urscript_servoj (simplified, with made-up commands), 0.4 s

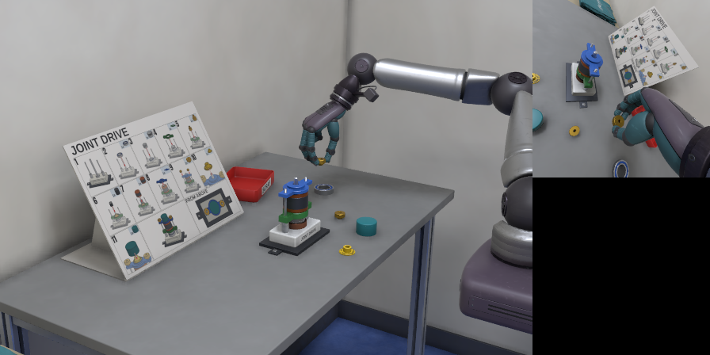R joints 65 65 92 79 -43 67 -40, 587 -96 140, -1 0 -100, 61 79 0, 17, tips 15 30 124, 24 61 126, 6 62 126, -10 42 56, -22 42 51. Torso joints 601. Base. Camera -253 1469 749, 50 -79 -35, -84 -54 0
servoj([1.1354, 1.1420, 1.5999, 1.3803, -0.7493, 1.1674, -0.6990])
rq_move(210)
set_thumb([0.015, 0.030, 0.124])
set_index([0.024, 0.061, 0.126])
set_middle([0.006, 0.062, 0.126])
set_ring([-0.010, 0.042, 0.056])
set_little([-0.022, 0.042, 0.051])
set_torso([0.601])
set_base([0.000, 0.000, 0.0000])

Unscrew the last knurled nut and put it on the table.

servoj([1.2013, 1.1580, 1.4386, 1.5290, -0.8809, 0.8701, -0.4527])
rq_move(250)
set_thumb([0.015, 0.041, 0.121])
set_index([0.023, 0.056, 0.124])
set_middle([0.006, 0.056, 0.124])
set_little([-0.021, 0.041, 0.052])
